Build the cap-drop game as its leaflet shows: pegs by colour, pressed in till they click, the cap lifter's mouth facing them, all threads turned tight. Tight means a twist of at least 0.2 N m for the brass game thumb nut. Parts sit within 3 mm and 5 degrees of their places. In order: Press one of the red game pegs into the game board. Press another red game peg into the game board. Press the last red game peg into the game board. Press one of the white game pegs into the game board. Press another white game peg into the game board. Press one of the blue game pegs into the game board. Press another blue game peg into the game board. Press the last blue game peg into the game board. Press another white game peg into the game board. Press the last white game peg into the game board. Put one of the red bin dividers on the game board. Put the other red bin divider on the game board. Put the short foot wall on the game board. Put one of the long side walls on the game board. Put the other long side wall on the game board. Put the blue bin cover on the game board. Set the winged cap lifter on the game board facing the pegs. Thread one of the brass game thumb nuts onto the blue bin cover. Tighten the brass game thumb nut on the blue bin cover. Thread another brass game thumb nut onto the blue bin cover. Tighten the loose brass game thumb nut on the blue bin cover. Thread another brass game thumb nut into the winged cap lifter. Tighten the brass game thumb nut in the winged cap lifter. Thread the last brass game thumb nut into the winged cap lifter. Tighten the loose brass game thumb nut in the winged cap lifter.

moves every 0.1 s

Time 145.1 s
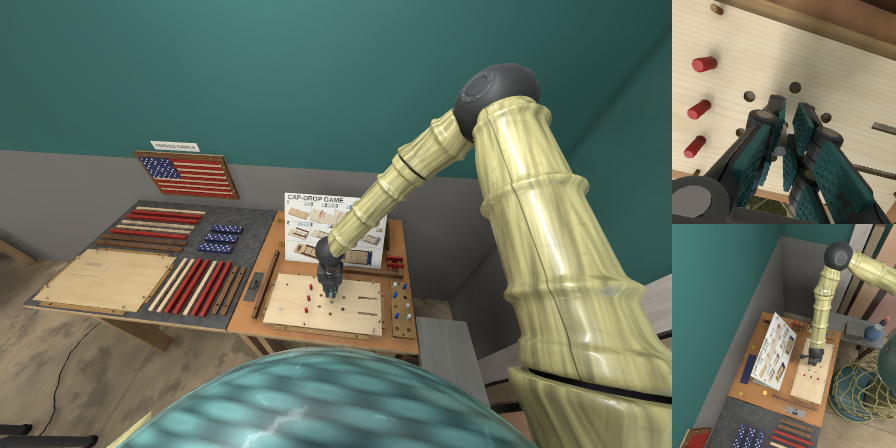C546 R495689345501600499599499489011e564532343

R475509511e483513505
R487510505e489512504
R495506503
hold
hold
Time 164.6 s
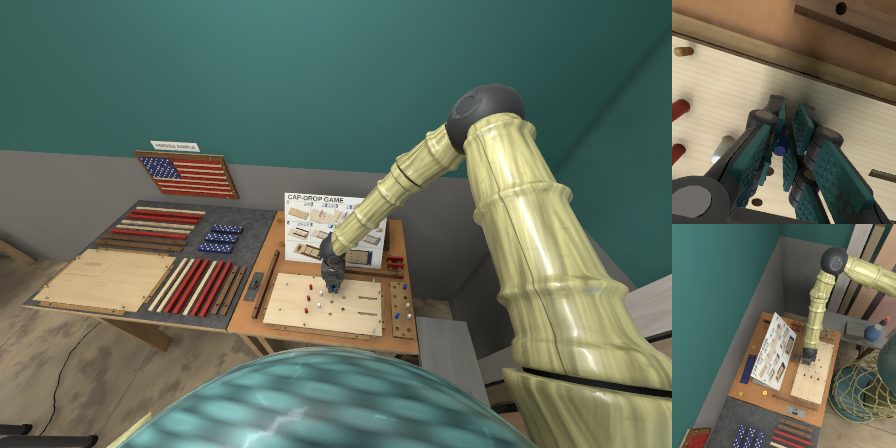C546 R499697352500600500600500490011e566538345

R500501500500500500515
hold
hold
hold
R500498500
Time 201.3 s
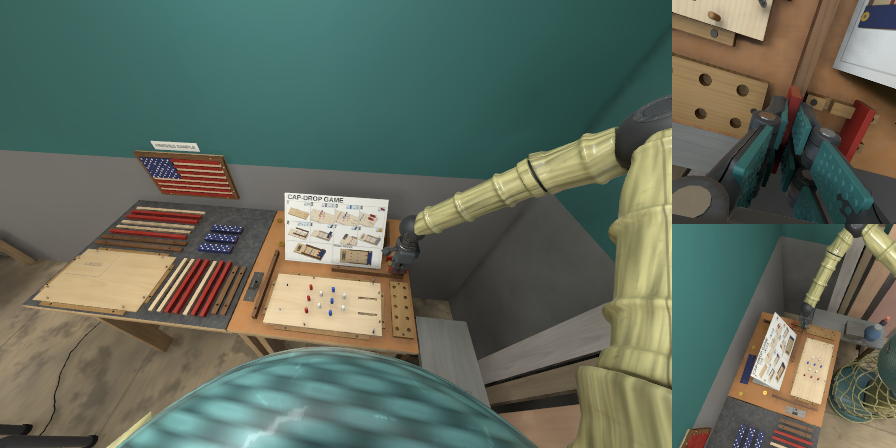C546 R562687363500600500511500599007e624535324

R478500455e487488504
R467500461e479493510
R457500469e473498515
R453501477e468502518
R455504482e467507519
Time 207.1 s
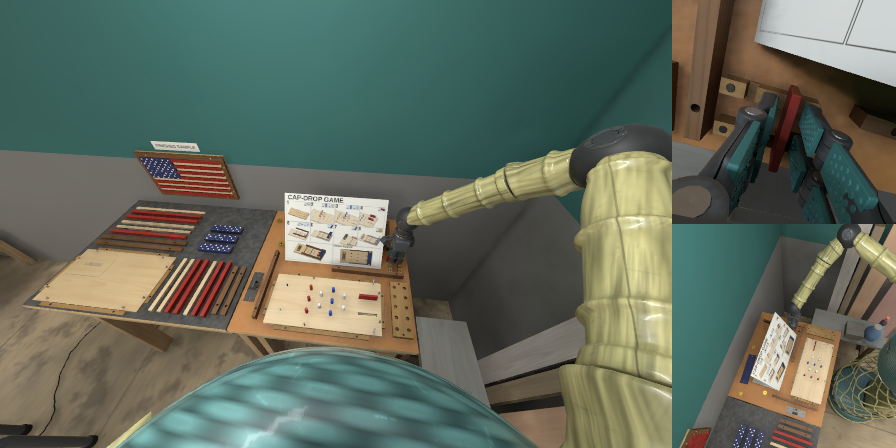C546 R565697386500600500512500599022e622549330

hold
hold
hold
R500498499
R500488499
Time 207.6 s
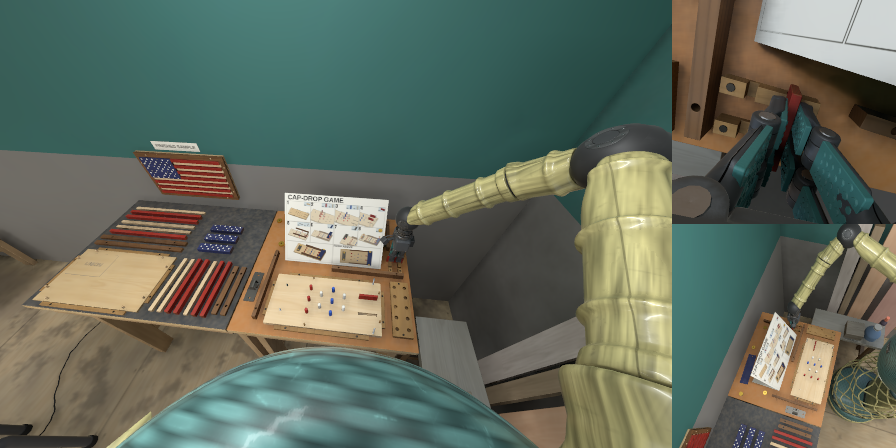C546 R565697386500600500512500599007e622548330

R499478498e505485493
R498474487e509480489
R497477473e508476488
R496484460e506475488
R494492451e504479490
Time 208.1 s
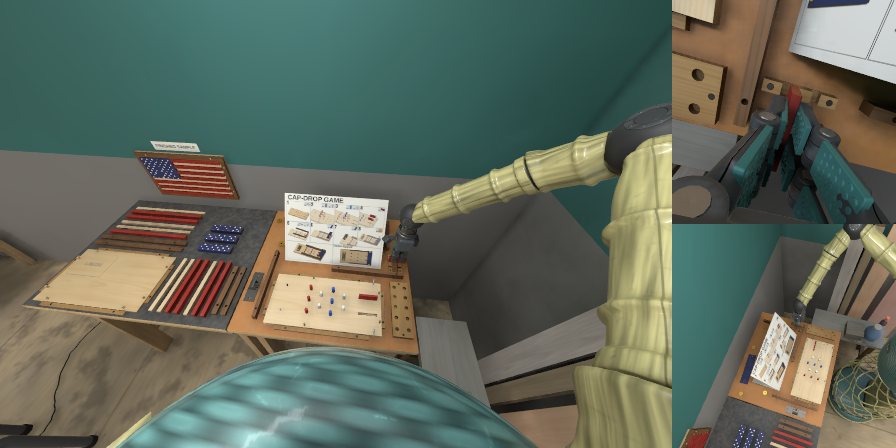C546 R564686376500600500512500599007e625537325

R491497448500499500500e500483493
R488499448e496485496
R482500451e491489501
R476500454e487492505
R469501457e482497510
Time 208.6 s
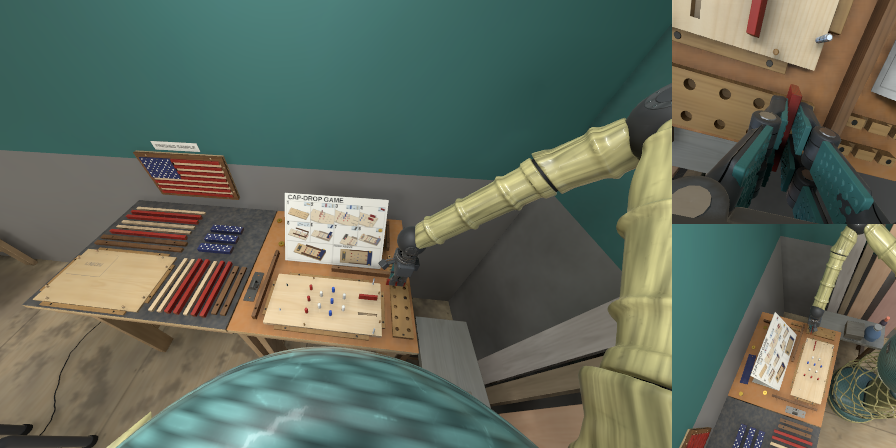C546 R556685349500600501511499599007e622529324

R464501461e479501513
R460501466e475506516
R459503469499500500500e474510518
R463508473e476516518
R468513478e478521518
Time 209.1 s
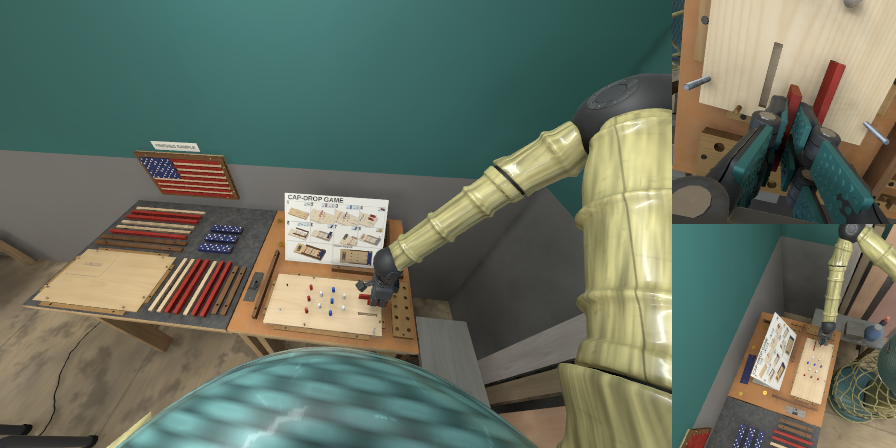C546 R536687331501600500511500599007e609533332

R479516486e485521514
R490515493e492518509
R497509498e500511503
hold
hold
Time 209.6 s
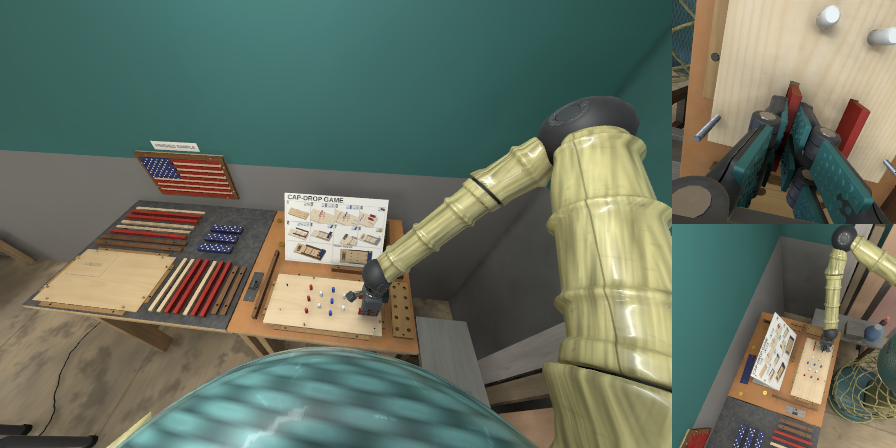C546 R530693327500600500511500599007e604540336

hold
R499501500
R499502500
R500503500
R500503500
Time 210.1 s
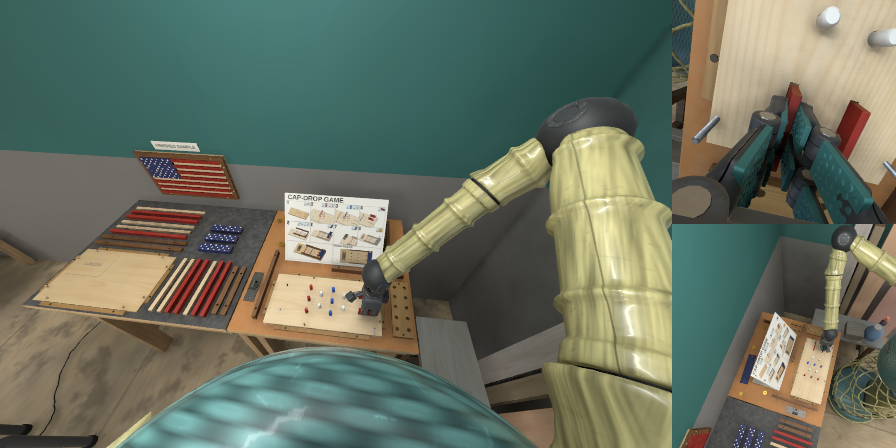C546 R530693327500600500511500599007e604541337

R500503500
R500503500
hold
hold
R500502500
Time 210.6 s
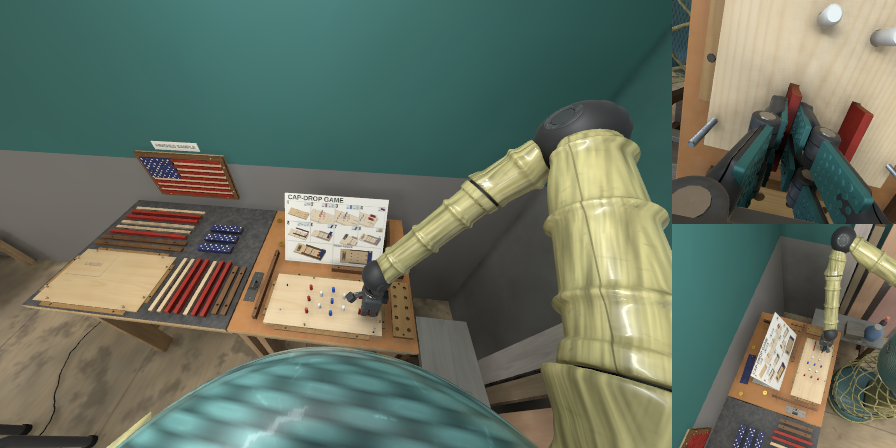C546 R530695327500600500511500599007e604542337

R500503500
R500504500
R500503500500499499515
hold
R499500500500500500500
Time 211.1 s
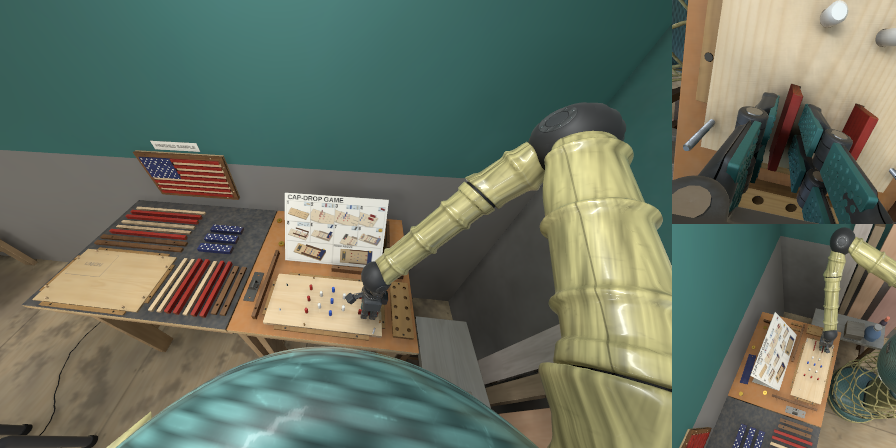C546 R530696327501600500510500599023e603543338

hold
hold
hold
R500487500
R501475502500501500503
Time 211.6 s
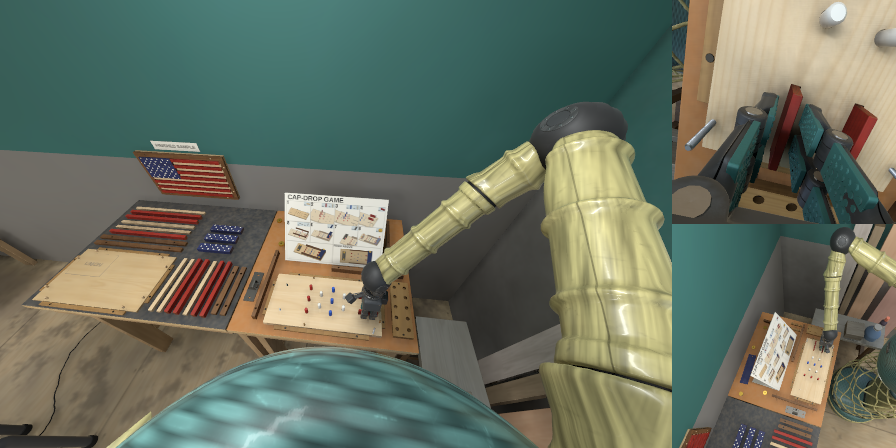C546 R530694327500600500511500599022e603541337

R506471511500507500500e512474487
R512475522499514500500e521479484
R520483535499519500500e523486484
R524491543499521500500e522494487
R525496547499522500500e522500489
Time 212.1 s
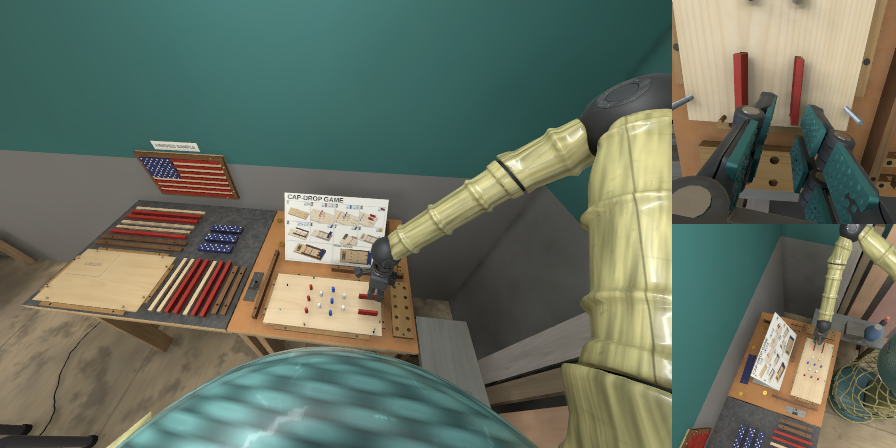C546 R538683341500600499536501593025e613532330

R524499546499522501500e520505491
R525500546499521501500e517508493
R526499547500521500500e516509494
R526500547500522500500e515511495
R525500546500522500500e511511497
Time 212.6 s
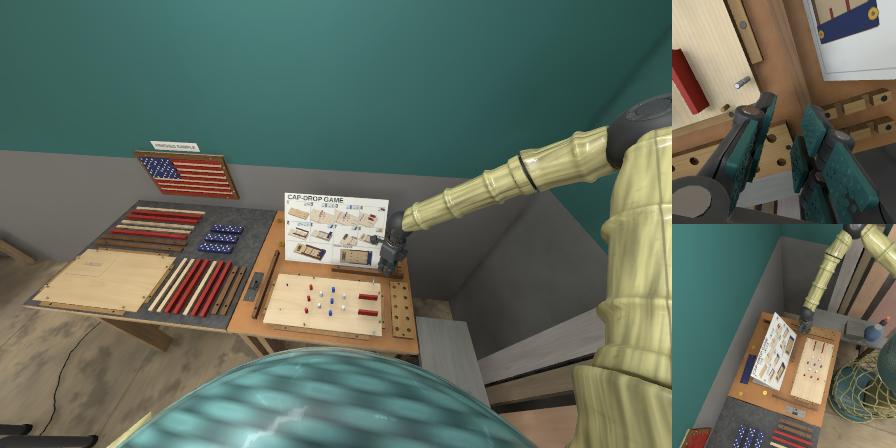C546 R552683366498600497570503571025e623536326

R525500546500521501500e509512498
R524500546500521501500e506512500
R522500548500521500500e502513503
R519500549500521500500e498515506
R514500550500522501500e493515509
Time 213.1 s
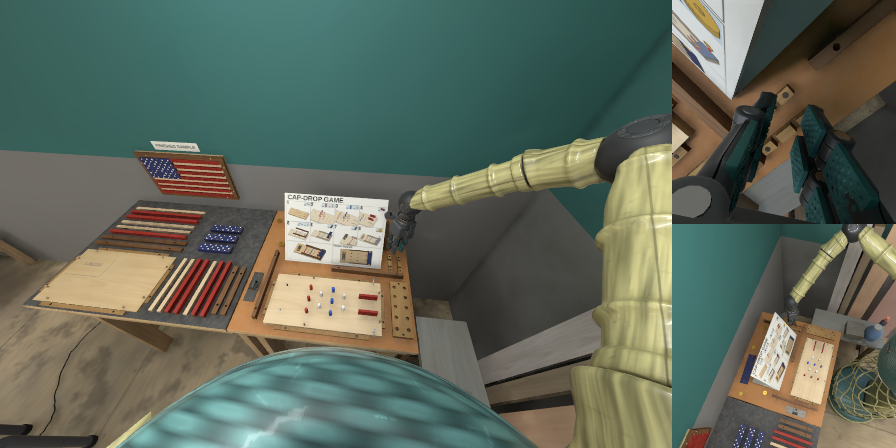C546 R564683392496600497592505538025e625544326

R508500552501522501500e488517512
R501501552501521500500e482518515
R495505550500521500500
R493513542501520500500
R493522531501517500500
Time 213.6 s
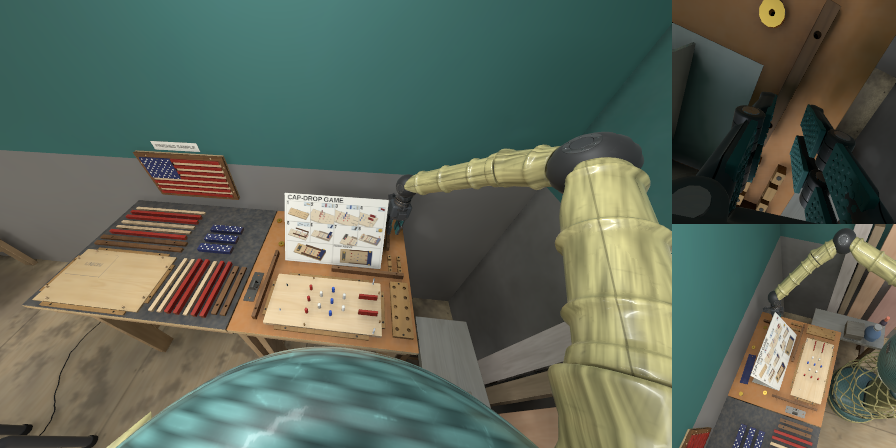C546 R565686418494600499600506499025e615555335

R496524517501512500500
R498519507501508500500
R499510501501504500500
R499503499501501500500
R499500499501500500500
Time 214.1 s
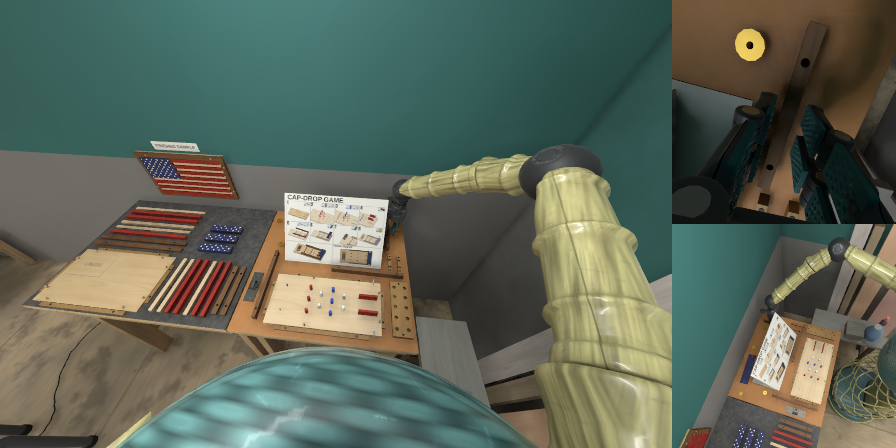C546 R564694423493600500599507485025e610561338

hold
hold
R500506499
R500511499e501509500
R500513499e500511501
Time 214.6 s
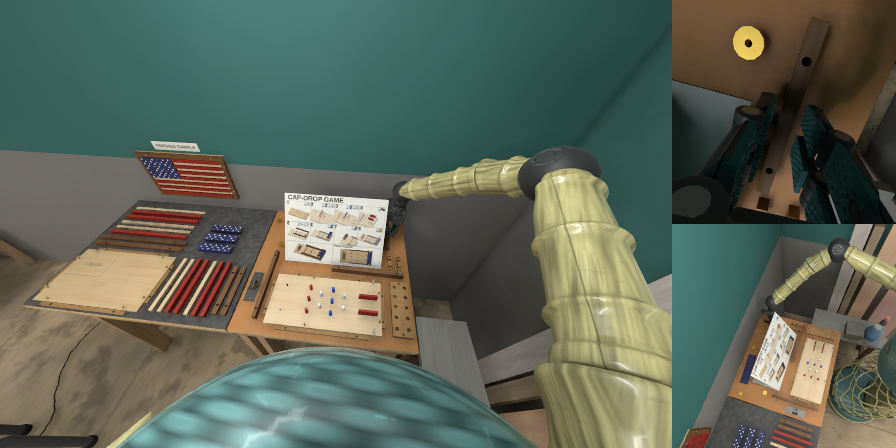C546 R564695423493600501599507485025e610563338

R501511500e499508501
R500506500e499505501
hold
hold
R500500500500500500475
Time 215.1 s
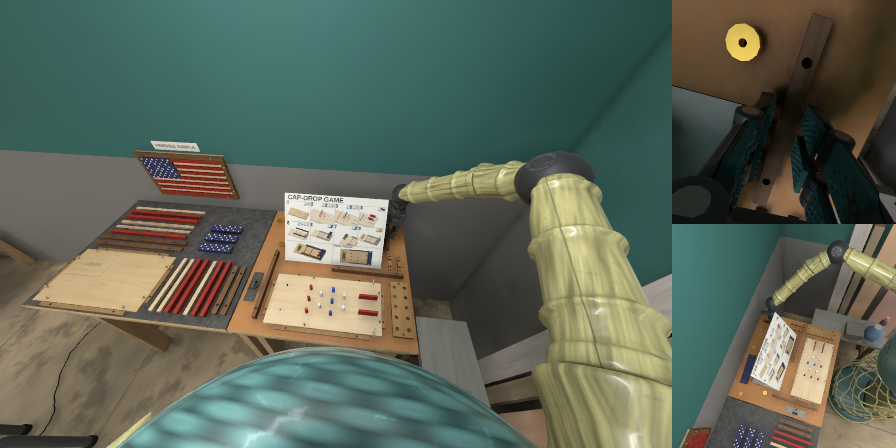C546 R564699423493600501599507485025e610565339

hold
hold
hold
R499499499
R499493499
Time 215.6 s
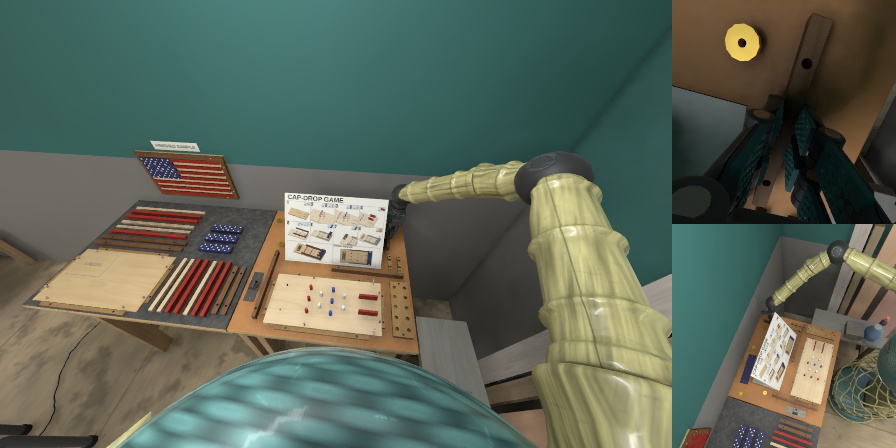C546 R564699423493600501599507485013e610565339

R500486499
R502482491
R503481481
R505486467500500499500e517474488
R507492455499499498500e519472485
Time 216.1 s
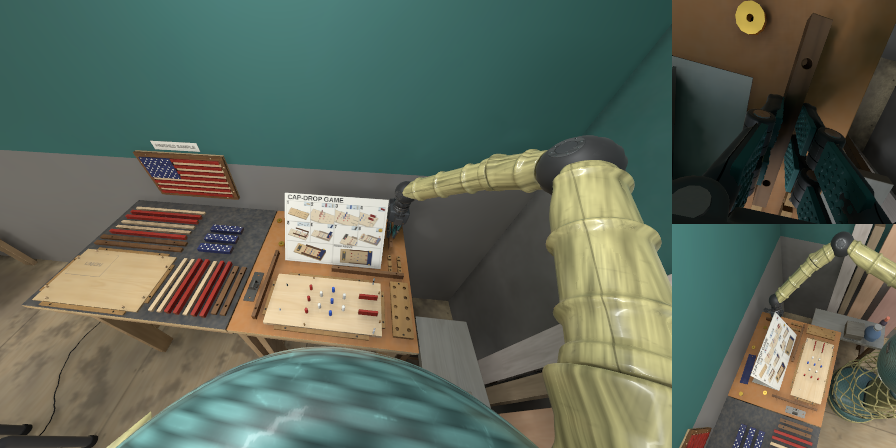C546 R566691415494600501599506485013e615555335

R504497449e515474487
R499498448499499499500e509473489
R492498449e502473492
R488498449499499499500e495473495
R484497450499499498500e489475498
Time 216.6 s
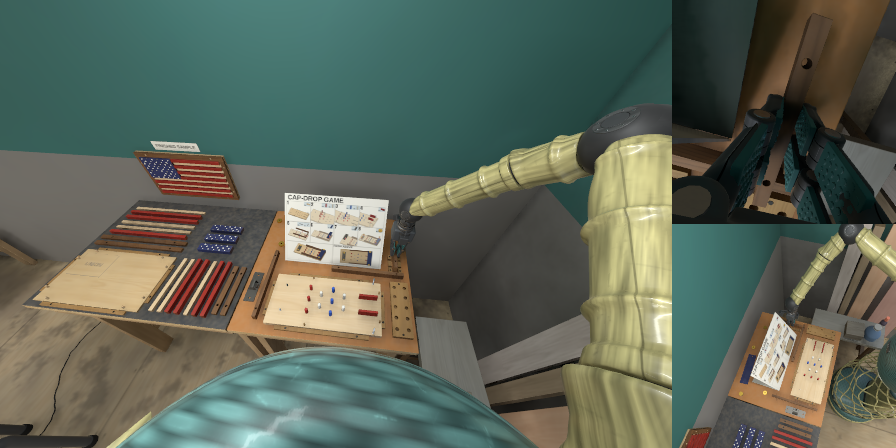C546 R564690388496600501599504487013e618539329

R481497451e484476500
R480497452499500499500e479476502
R479498452499499499500e475476503
R479497452499499498500e471478504
R479497452
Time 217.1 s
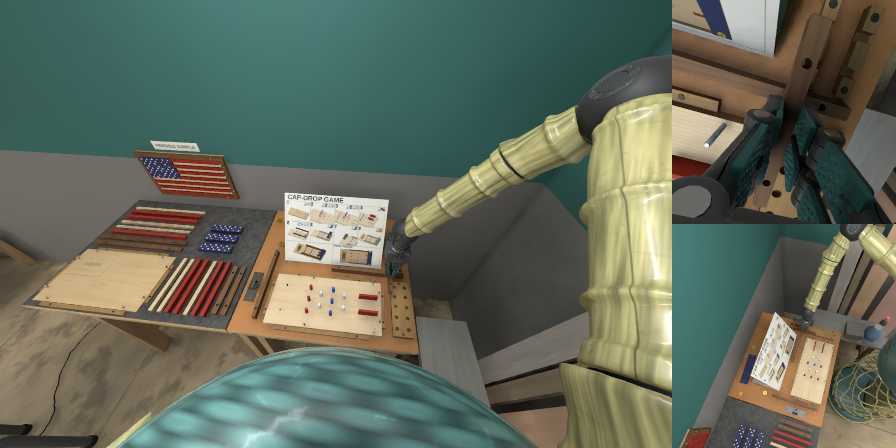C546 R554688362498600501599502488013e606525330

R479497452499499499500e466480505
R479497453499499499500e468485505
R481497458e476491504
R484498463499500499500e486497503
R489499472
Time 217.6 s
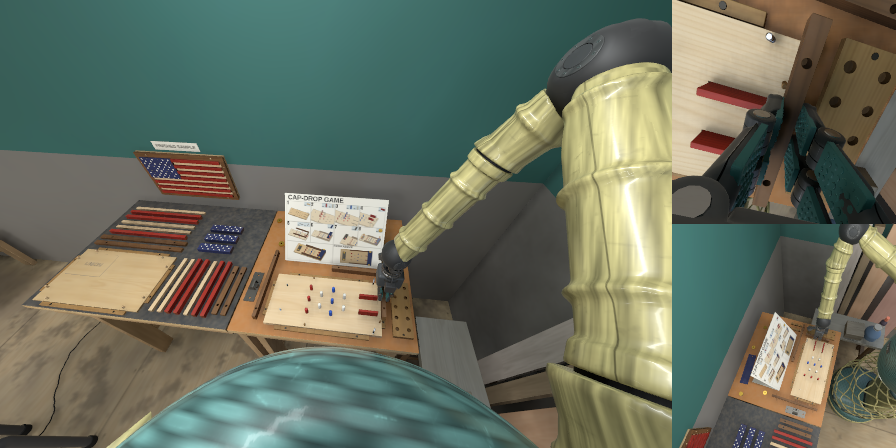C546 R545687340500600500599500489013e592519333

R492499481
R496500491
R498500497
hold
hold
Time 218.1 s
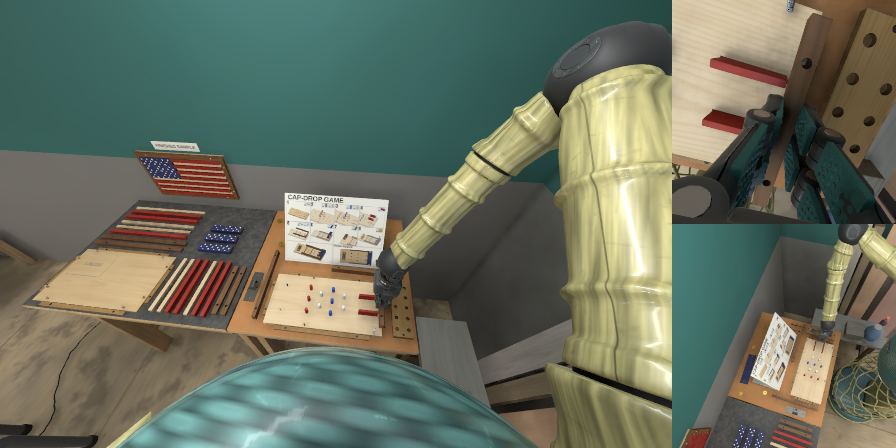C546 R542687333500600500599500489013e591519333

R500505500500499499500
R501509500
R500508500
R500504501
R500502500
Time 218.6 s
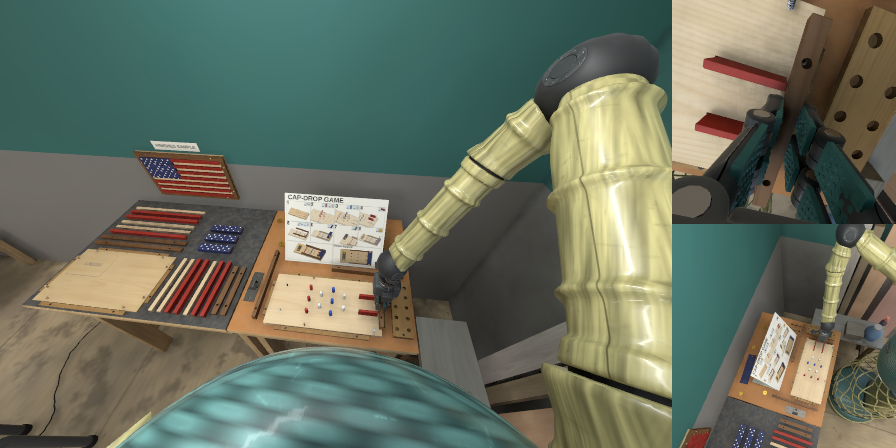C546 R542690333501600500599499490013e591522334

R500502500
R500502500
R500502500
R500502500
R500503500
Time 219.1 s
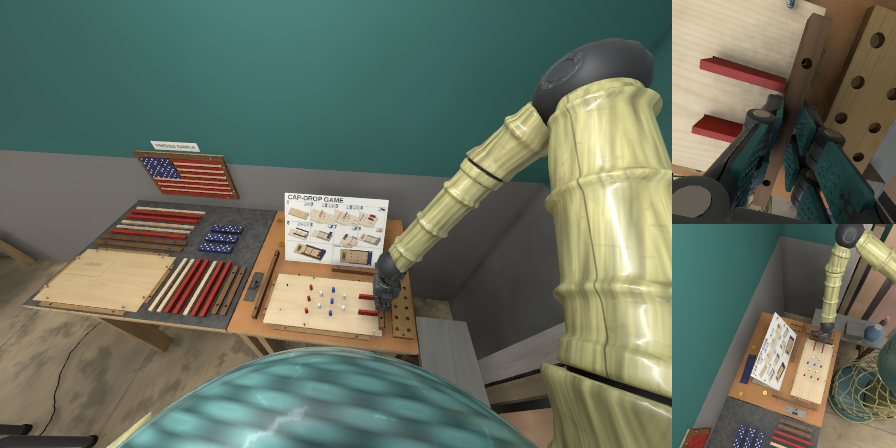C546 R542691333501600500599499490013e591523335

hold
hold
hold
hold
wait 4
R500503499
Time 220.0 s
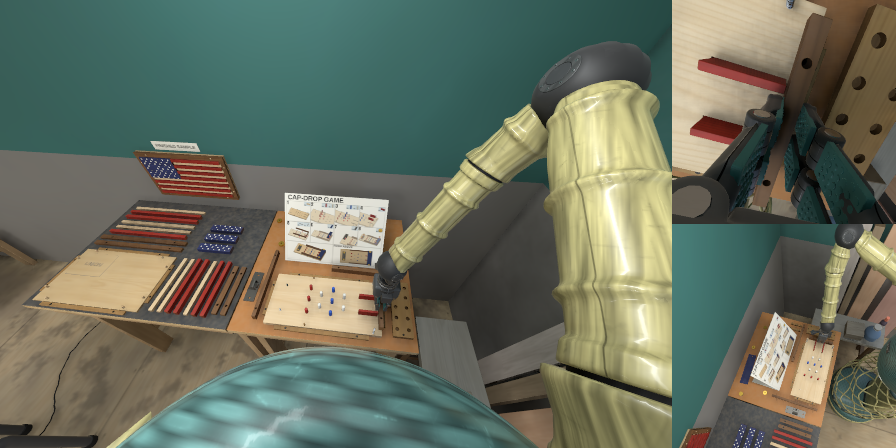C546 R542692333501600500599499490013e591524335

R500507499
R500508500
R500507500500500500512
hold
hold
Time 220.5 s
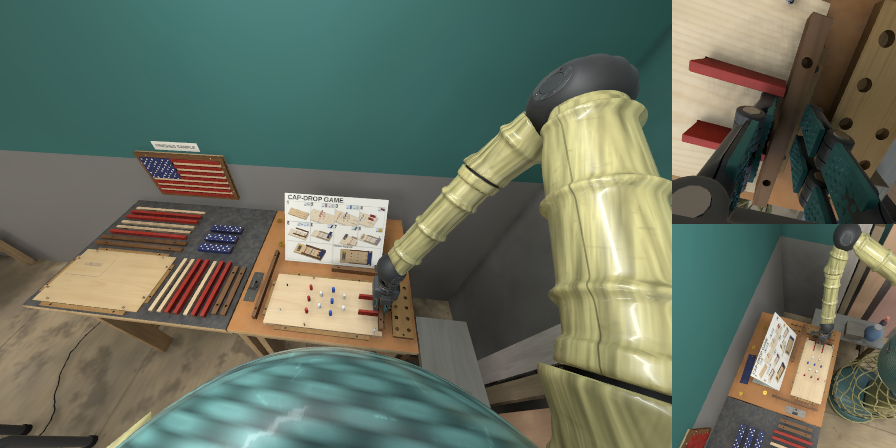C546 R542695333501600500599499490026e592527337

hold
hold
hold
R500488500
R502478501500498500500
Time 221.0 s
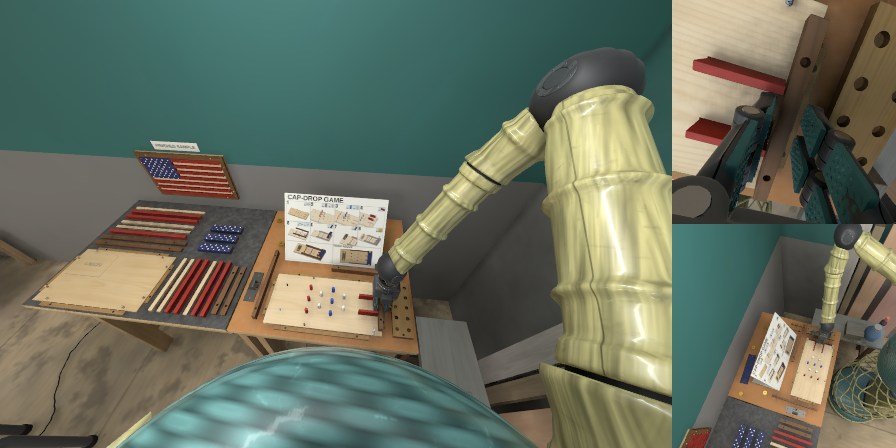C546 R542691333501600500599499490026e592526336

R513483504500485500500
R523495509500472500500
R521500517500468500500e469482499
R513501524500470500500
R506500526500472500500e457488502
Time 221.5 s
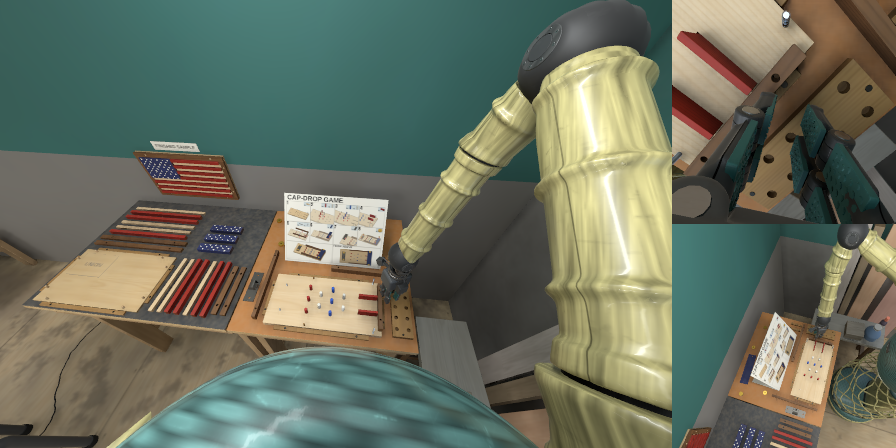C546 R551689341501600500593499538026e579514334

R502499524500474500500e486498501
R501499523500476500500e517505500
R501500523500477500500e534510499
R500501527500473500500
R497501531500468500500
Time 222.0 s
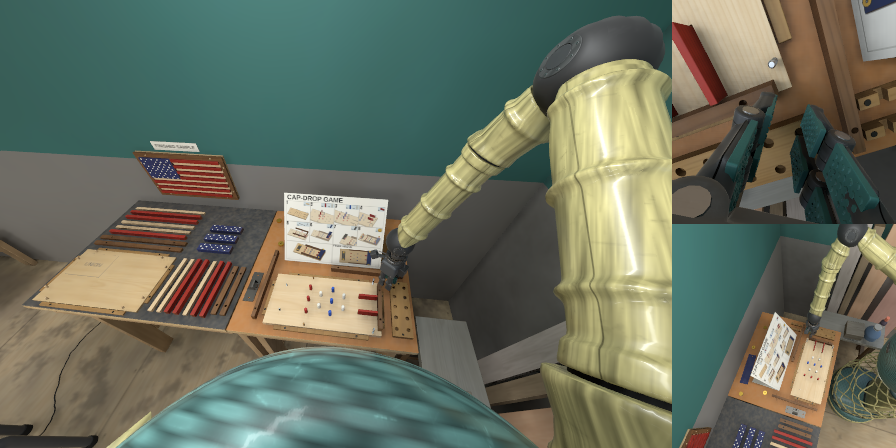C546 R551689355500600500564500576026e586518334

R495502534500465500500
R496506534500464500500
R498509529501468501500e524527503
R499511518501476501500e515522503
R499509509501485500500e506514503
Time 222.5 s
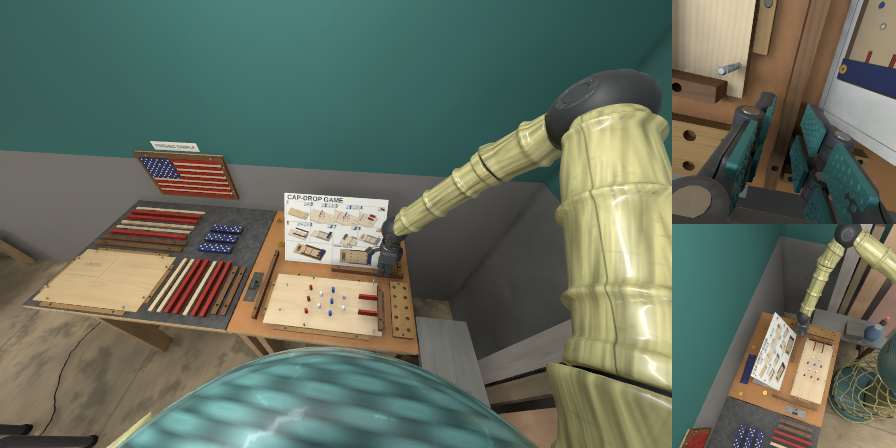C546 R549693369500600499515501599026e601531335

Re501506502
hold
R500500499500500500500
hold
R500500500
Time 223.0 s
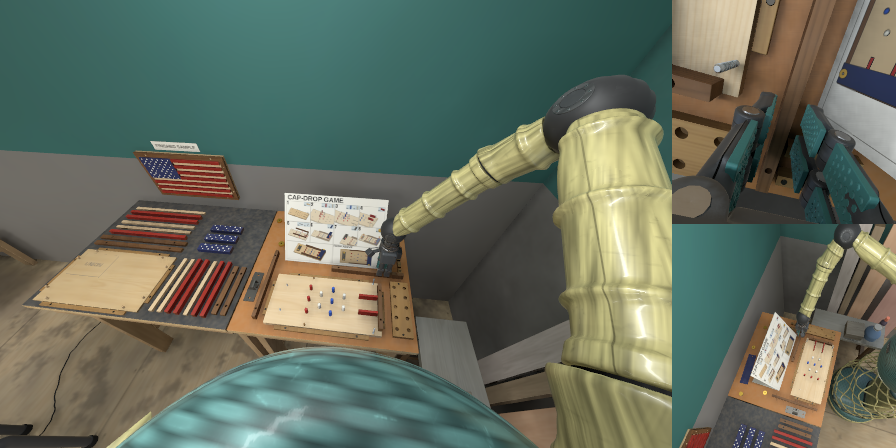C546 R549694369500600500512500599026e602533335

R499503500
R500509500
R501513500
R501513500
R500510500
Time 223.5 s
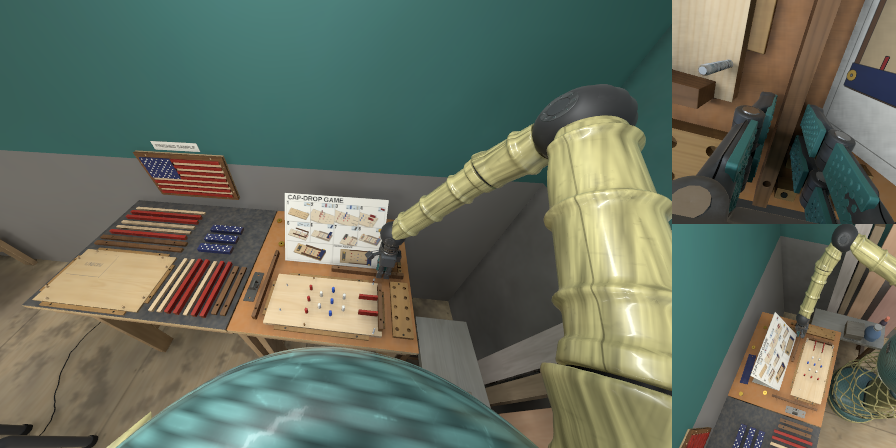C546 R550699369500600499512501599026e601537337

hold
hold
hold
R499500500500500500475
hold
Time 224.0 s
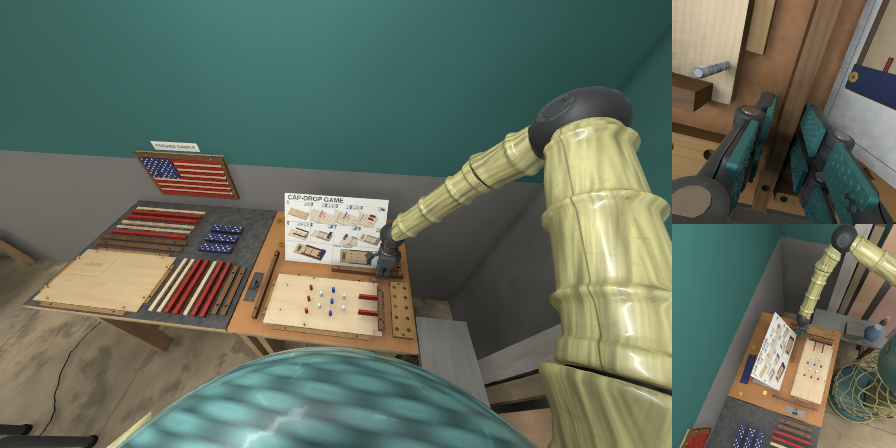C546 R550700369500600500512500599019e600537337

hold
hold
R500497500
R500490500
R499482499
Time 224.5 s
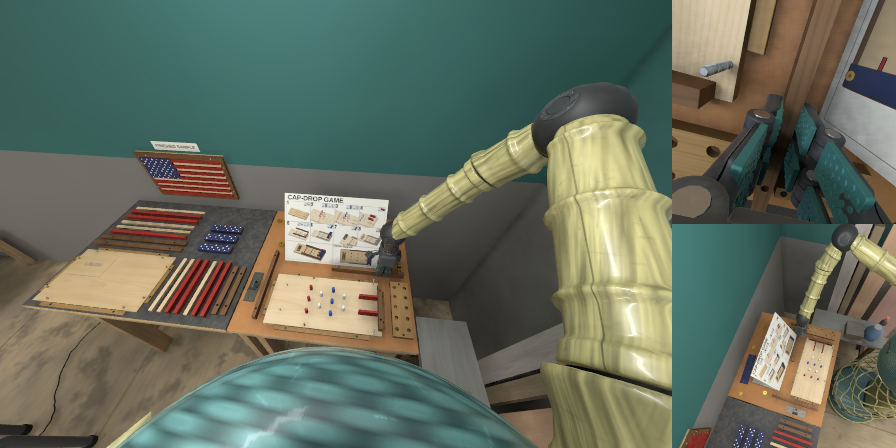C546 R550697369500600500512500599013e600536337

R498476499
R492473496e505481491
R483469490500499500500
R474473484
R465483480
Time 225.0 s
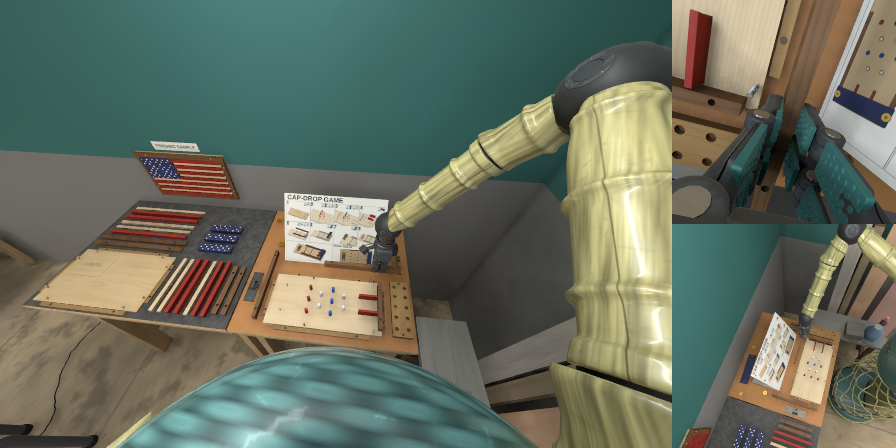C546 R541683364500600500511500599013e598524333

R462494478e472490505
R466499480499499500500e473495506
R474500484e477496505
R481500488
R488500492
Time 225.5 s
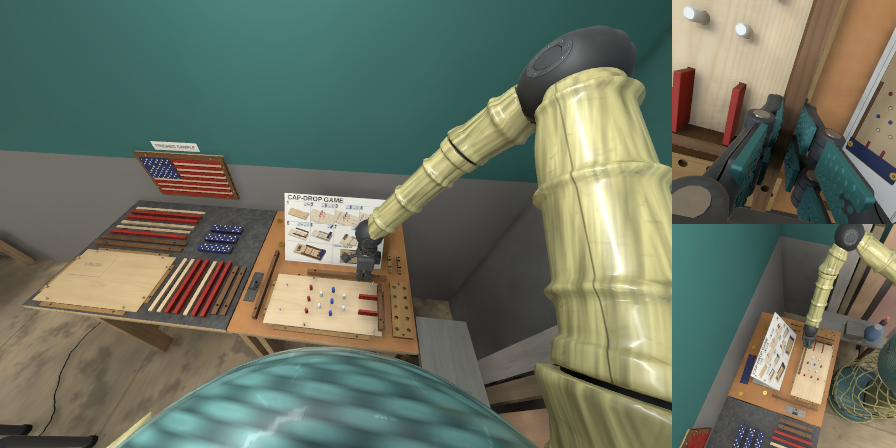C546 R526683356501600500510500599013e583520336

hold
R499500500
hold
hold
R497500507
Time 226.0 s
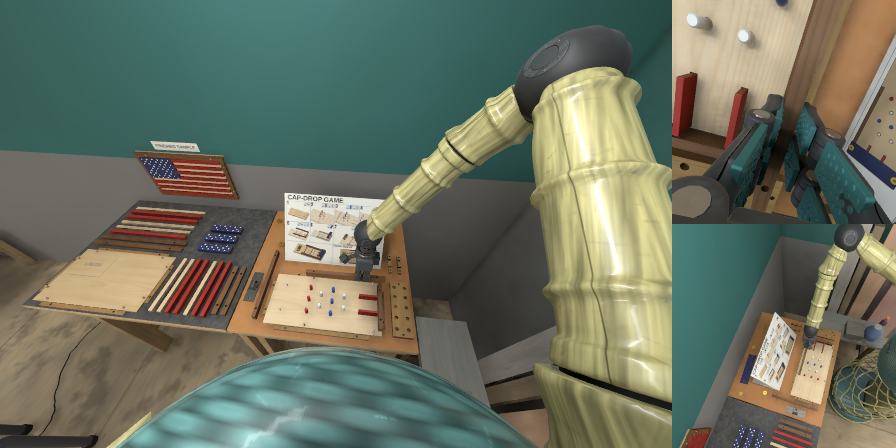C546 R526683356500600500510500599013e582520336

R495501513
R497503510
R499503503
R500502499
R500502499
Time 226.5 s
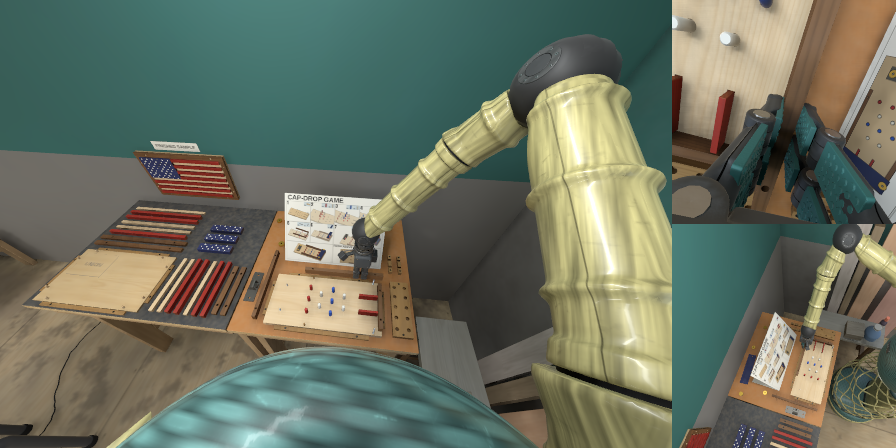C546 R525684359500600500510500599013e582523337

R500502500
R500503500
R500503500
R500503500
R500502500
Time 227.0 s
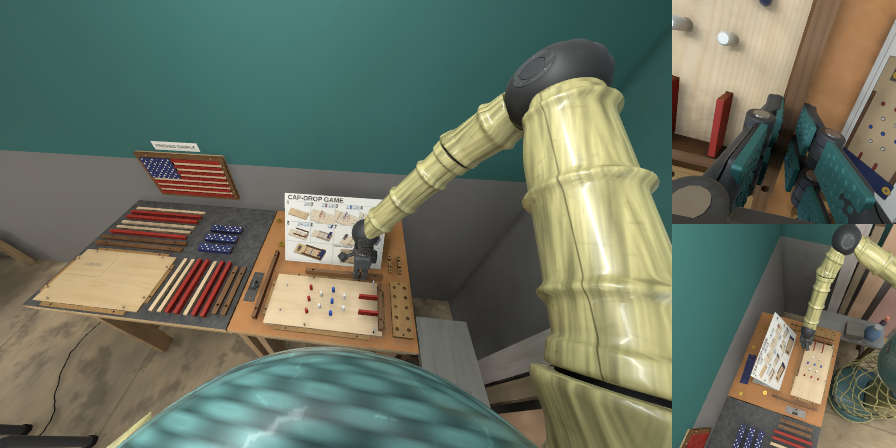C546 R525686359500600500510500599013e581524338

hold
hold
hold
R500502500
R500504500
R500506500
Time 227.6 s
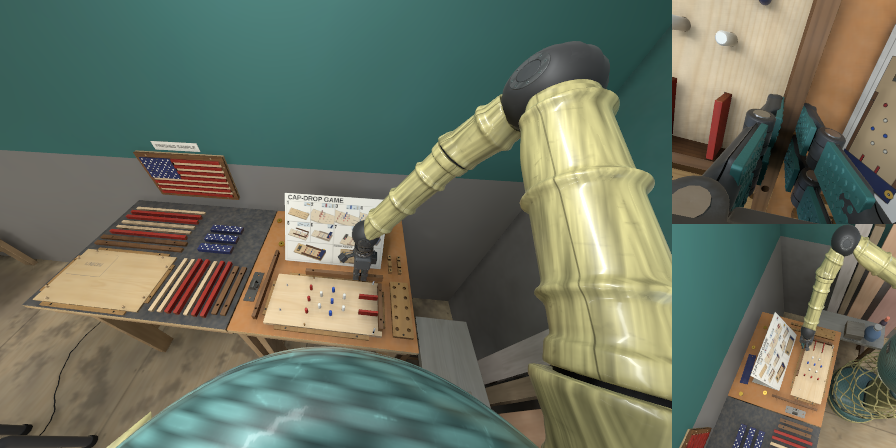C546 R525687359500600500510500599013e581524338

R500507500e498508503
R500508500e499508503
R500508500
R500506500
R500503500
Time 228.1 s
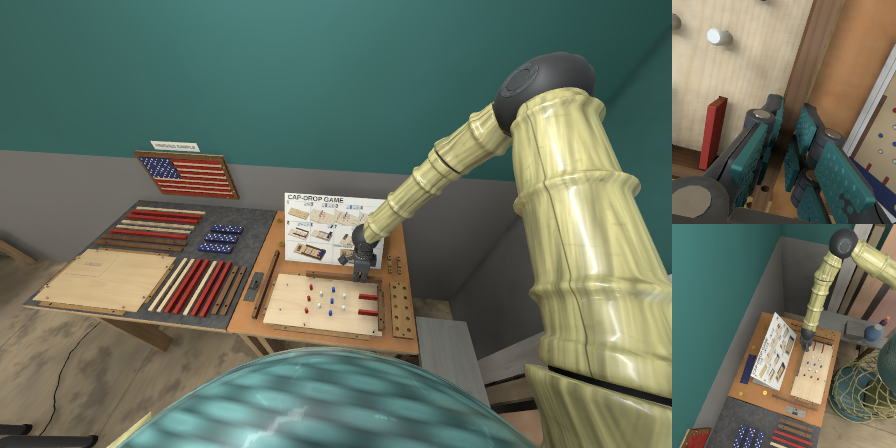C546 R525691359500600500510500599013e580527339

R500502500
R500503500
R500503500
R500503500
R500504500
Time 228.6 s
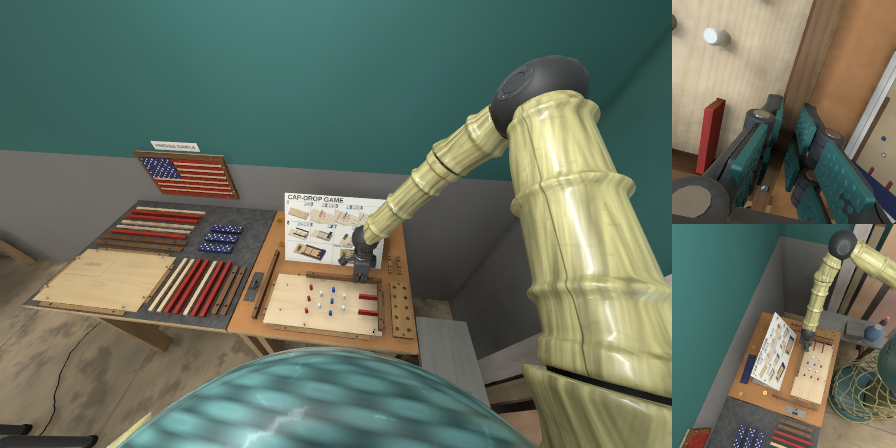C546 R525692359500600500510500599013e579528340

R500504500
R500503500
hold
hold
hold
R500502500
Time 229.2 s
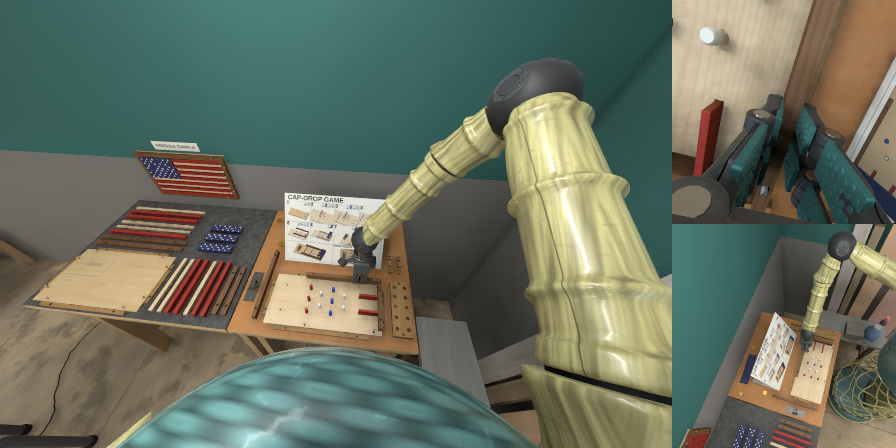C546 R525693359500600500511500599013e578529341

R500504500
R500506500
R500505500500500500512
R500503500
hold
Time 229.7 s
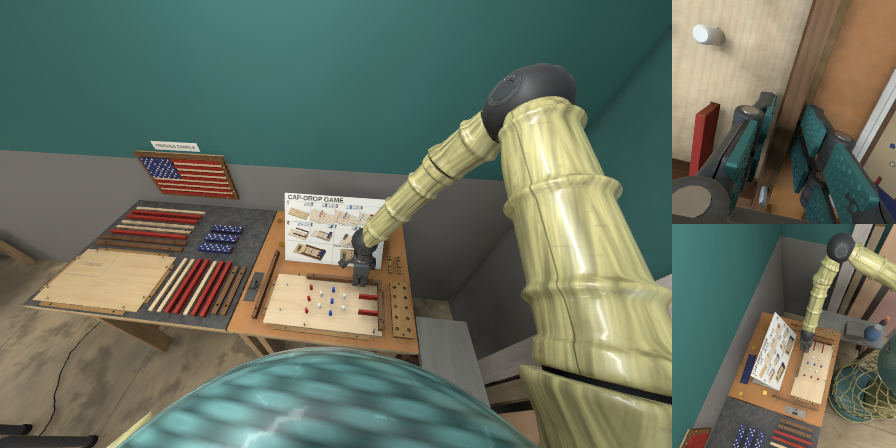C546 R525696359500600500511500599026e578531341

hold
hold
hold
R500487499e505492496
R497476500500499500500e509484492
R481480504500491500500e500493497
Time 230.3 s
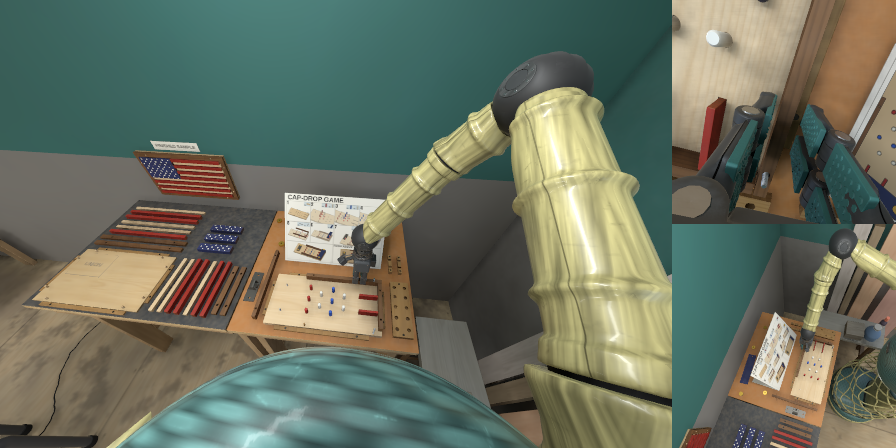C546 R523689359500600500509500600026e579527340

R463493508500482500500e488508505
R451499511500477500500e479515509
R447500513500475500500e476518510
R446500512500474500500e475520510
R447500511500474500500e475520509
